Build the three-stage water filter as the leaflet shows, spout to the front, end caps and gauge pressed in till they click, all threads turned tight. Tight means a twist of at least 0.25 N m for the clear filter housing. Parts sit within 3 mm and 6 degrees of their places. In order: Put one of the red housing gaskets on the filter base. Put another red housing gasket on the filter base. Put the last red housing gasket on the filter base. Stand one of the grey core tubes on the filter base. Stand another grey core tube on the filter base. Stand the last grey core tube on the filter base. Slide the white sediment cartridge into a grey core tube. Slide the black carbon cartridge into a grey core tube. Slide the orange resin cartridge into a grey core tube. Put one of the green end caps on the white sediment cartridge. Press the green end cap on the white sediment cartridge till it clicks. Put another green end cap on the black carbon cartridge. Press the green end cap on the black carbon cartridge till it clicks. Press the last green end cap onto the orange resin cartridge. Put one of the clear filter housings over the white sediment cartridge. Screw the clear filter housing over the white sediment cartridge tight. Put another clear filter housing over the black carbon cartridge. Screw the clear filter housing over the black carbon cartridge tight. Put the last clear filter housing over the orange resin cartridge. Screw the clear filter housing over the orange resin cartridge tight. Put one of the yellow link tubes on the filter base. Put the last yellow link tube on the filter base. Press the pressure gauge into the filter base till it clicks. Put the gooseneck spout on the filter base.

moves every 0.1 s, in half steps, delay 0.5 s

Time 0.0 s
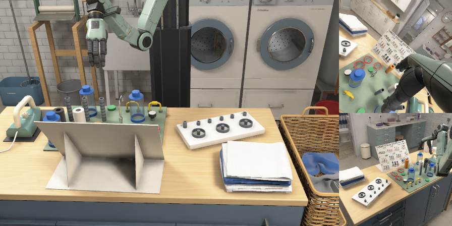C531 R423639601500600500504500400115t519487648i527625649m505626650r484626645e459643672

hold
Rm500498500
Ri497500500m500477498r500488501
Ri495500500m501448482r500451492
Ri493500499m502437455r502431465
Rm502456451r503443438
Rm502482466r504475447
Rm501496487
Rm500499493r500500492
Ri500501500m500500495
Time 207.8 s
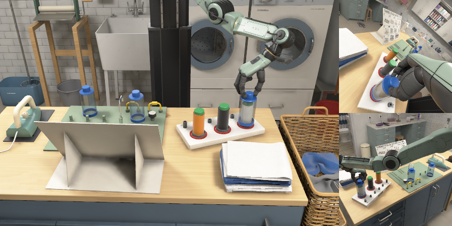C531 R580671571499600500400499490030t519530648i530579650m508579650r487552567e556603644

R500502500501492498500t500499500i500501500m500501500
R500502500502476501500t500497500i500502500m500503500
R499500502502458501500t501495500i500507500m500507500r500499503
R499500502500450500500t501497500i500506500r500499506
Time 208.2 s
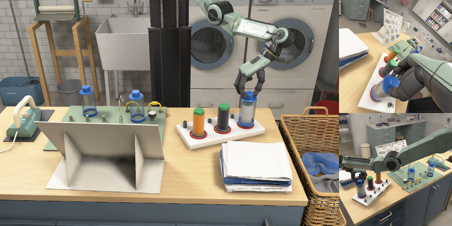C531 R580671571499600500401499489032t518529648i531580650m508580650r487552567e555605644

R499500502500442500500t501500500i500503500m501503500r500499506
R499502502500434500500r500499506
R499502502498432499500r500498505
R497502501498428499500r500498505
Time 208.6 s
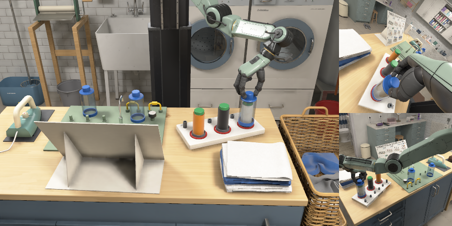C531 R580671571500600500402500479035t518527648i530582650m507582650r487552567e553609647

R498502499500424500500
R498500499500422500500
R499500502500424500500
R499502502499428497500
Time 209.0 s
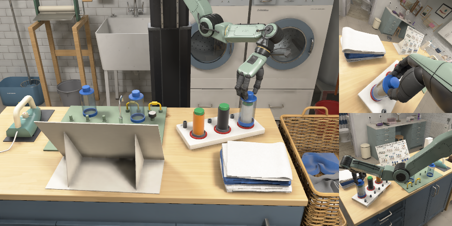C531 R580671571500600501420500439043t519525648i530587650m508588650r487551574e546624657

R500502500499430497500
R500502500501432498500
R500500500501434498500
R498502499501434498500
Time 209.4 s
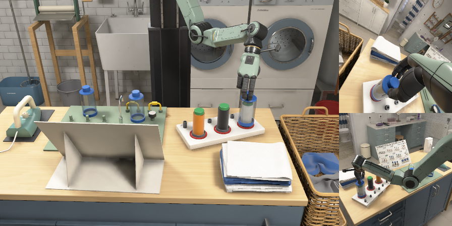C531 R580671571499600500466500406042t519526648i530587650m509588650r487549579e534635666

R498500499501434498500
R501500498503434499500
R501500498503434499500
R500502500503432499500
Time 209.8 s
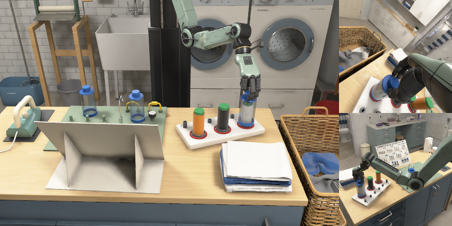C531 R580671572499600500520500402042t519526648i530587650m509588650r487549579e525639669

R500502500503430499500
R500500500503428499500
R498500499503428499500
R498500499503426499500
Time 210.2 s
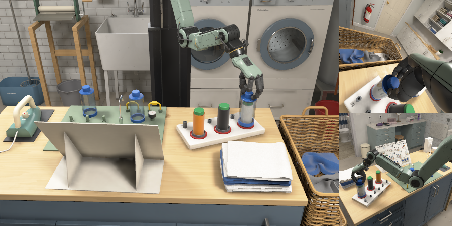C531 R580671572499600499565500424042t519526648i530587650m509588650r487549579e521639665

R500500500503424499500
R500498500504432501500
R500498500504440501500
R500498500502444501500
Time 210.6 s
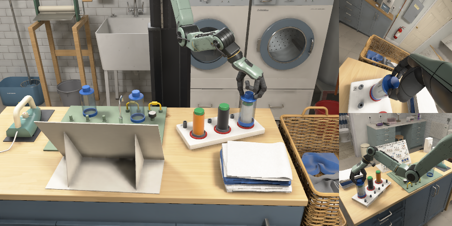C531 R580671572499600499595500468042t519526648i530587650m509588650r487549579e520633655

R500498500500462500500
hold
R499498502502498501500
hold
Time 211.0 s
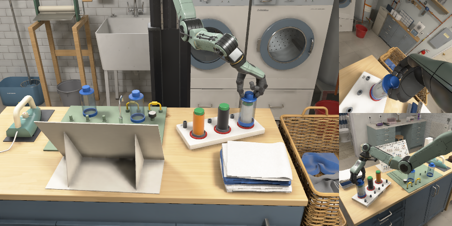C531 R580671571500600499598500522042t519526648i530587650m509588650r487549579e523621641

hold
R500500500500502500500i500498499m500498499
Rt500504500i500495499m500495499
R500500500500504500500i500495500m500495500
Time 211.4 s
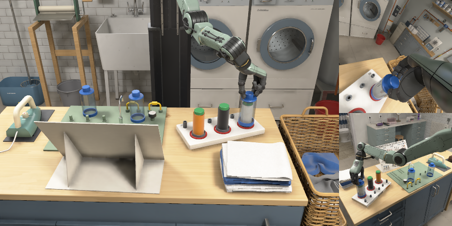C531 R580671571500600499588500548042t519526648i530587650m509588650r487549579e527611633

R500500500500504500500t500504500m500496500
R500500500500504500500t500504500i500496500m500496500
R500500500500508500500t500499500i501500500m500495500
R500500500500526500500m500499500
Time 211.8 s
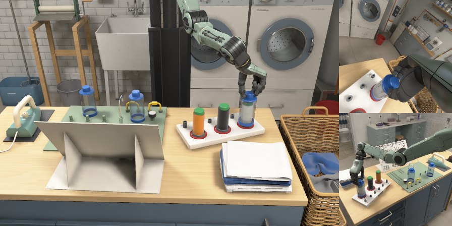C531 R580671572500600500588500548042t519526648i530586650m508587650r487549579e527611633

R500502500500546500500t501505499i499497499m500499499
R497500501500560500500t501511498i499495499m499497498r500500497
R497500501500568500500t502515497i499493499m499494498
R499500502498574499500i499493498r500500496
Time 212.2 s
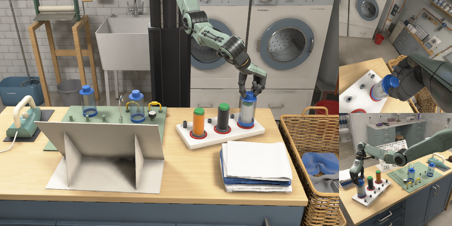C531 R580671571500600500589500546033t519529649i531581650m508581650r487549579e526612634

R501500503498576499500i499492498r500500497
R501500503498574499500r500500497
R501500503500572500500t503513497r500500497
R502500501500570500500r500501497
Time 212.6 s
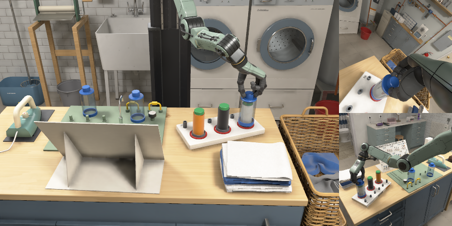C531 R580671571499600500599501516031t518530648i531581650m508580649r487549579e523622642

R502500501498568499500r500501497
R502500501497568501500
R502500501499568502500r500501497
R502500501500566500500
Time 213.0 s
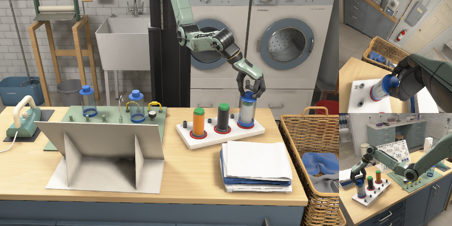C531 R580671571500600500592500461030t518531648i531581650m508579649r487549574e520634656

R502500501500566500500
R504500499499568502500r500501499
R504500499499570502500
R503500499499570502500
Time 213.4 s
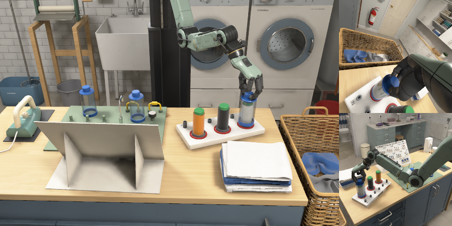C531 R580671571500600500560500420030t518531648i531581650m508579649r487550570e521639666

R503500499499572502500
R503500499499576502500
R503500499501578503500
R503500497501576503500
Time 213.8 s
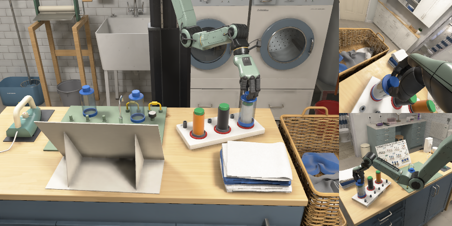C531 R580671572501600501512501401030t518531648i531580650m508579649r487551568e526639669

R503500497501574503500
R503500499501570503500
R503500497502566501500
R501500496502556501500
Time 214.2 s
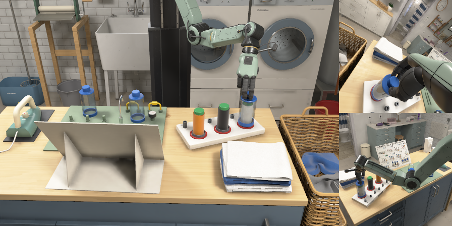C531 R580671572501600500458500409030t518531648i531580650m508579649r487551567e535635666

R501500496502548501500t505514497
R501500496500546500500
R501500498500538500500
hold
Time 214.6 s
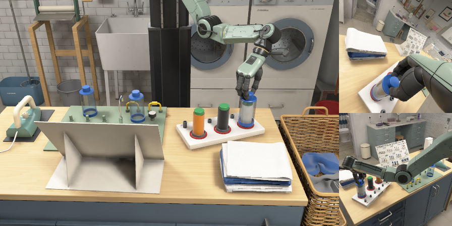C531 R580671572500600500416500445030t517531648i531580650m508579649r487551567e546623656

R499500496502504501500
hold
Rt506514497i499492498
Rt503508499i499496499m500497499
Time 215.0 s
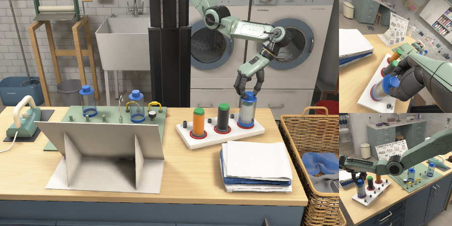C531 R580671572500600499402500482030t517531648i531580650m508579649r487551567e553609647

R501500498500498500500t500501500i500499500m500499500
R501500498500496500500t500499500i500501500m500501500
hold
R501500498500496500500t500499500i500501500m500501500
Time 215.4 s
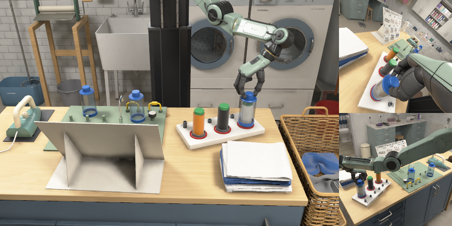C531 R580671572500600500401500490030t517531648i531580650m508579649r487551567e555604644

R501500498500496500500i500501500m500501500
R501500498500486500500t501497500i500504500m500504500
R500500500502468501500m500505500
R499500502500454500500t500498500
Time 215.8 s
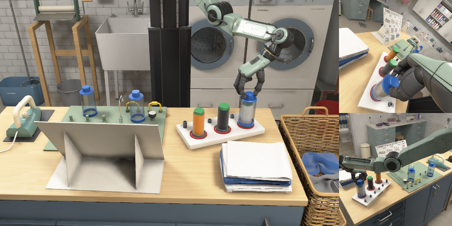C531 R580671572500600500401500489032t517529648i531581650m507580649r487551567e555605645

R499500502500446500500t501500500i500501500r500498504
R499500502500440500500i500501500r500497507
R497500501500436500500t502500500m501501500r500498509
R497502501500430500500r500499507
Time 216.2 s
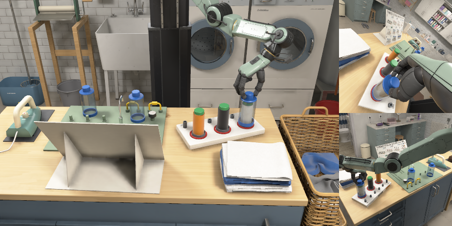C531 R580671571500600500401500483036t517528648i531583650m507582650r487551567e554608646

R500502500498424499500r500500505
R500500500498422499500
R499500502498424499500
R500500500501426498500
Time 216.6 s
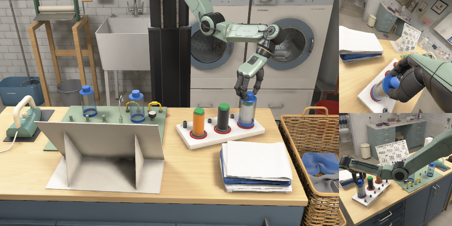C531 R580671571500600500416500446041t518526648i531586650m507586650r487549571e547622655

R498502499501428498500
R498502499499430497500
R500502500501432498500
R500500500501432498500
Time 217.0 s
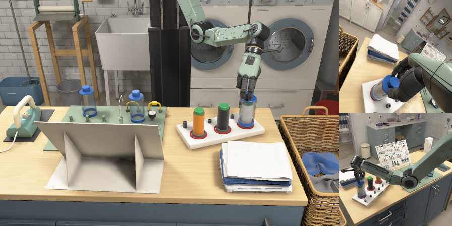C531 R580671571499600500458500409041t519526648i531586650m508587650r487548579e536634665

R501500498501432498500
R501500498501432498500
R501500498501432498500
R500502500503432499500
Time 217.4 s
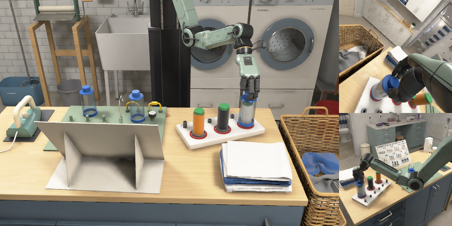C531 R580671572499600500512500401042t519526648i531586650m508587650r487548579e526639669

R500500500503430499500
R500500500503430499500
R499500497503428499500
R501500498503426499500
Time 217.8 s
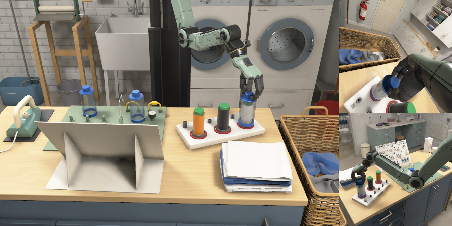C531 R580671571499600499560500420042t519526648i531586650m508587650r487548579e521639666

R500498500503426499500
R500498500503428499500
R500498500502434501500
R500498500502440501500
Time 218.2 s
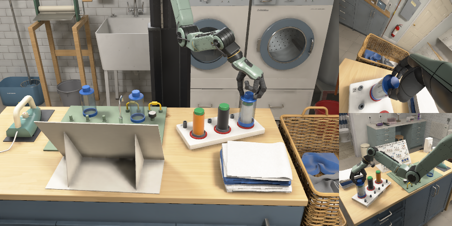C531 R580671572499600499592500462042t519526648i531586650m508587650r487548579e520634657

R499498502502452501500
R499498502502476501500
hold
R500498500
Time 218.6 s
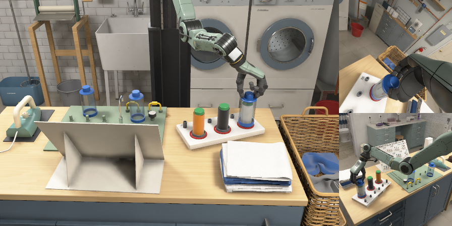C531 R580671571500600499599500517042t519526648i531586650m508587650r487548579e523623642

hold
Rt500502500i500497500m500498500
R500500500500502500500t500504500i500495500m500495500
R500500500500504500500t500504500i500495500
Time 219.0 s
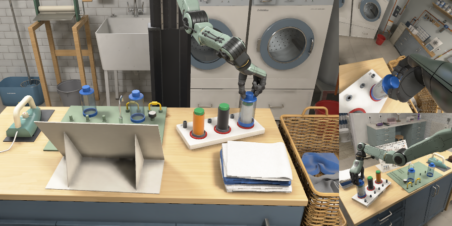C531 R580671572500600500587500549042t519526648i531586650m508587650r487548579e527611633

R500500500500504500500t500504500i500495500m500495500
R500500500500504500500t500498500i500495500m500495500
R500500500500504500500t500498500i499500500m500495500
R498500499500512500500t501504499i499498499m500499499
